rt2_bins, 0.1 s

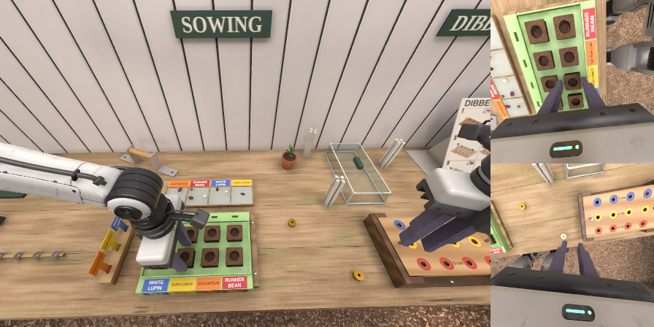R 299 -330 195, 0 0 -100, -28 -96 0, 27. L 319 151 67, 0 -3 -100, -100 -3 0, 48. Base. Head 0 46. Camera 151 -1 561, 69 0 -72, 0 -100 0

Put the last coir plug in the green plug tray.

0 128 128 128 128 128 128 201 128 128 128 128 128 128 159 128 128 128 128 128
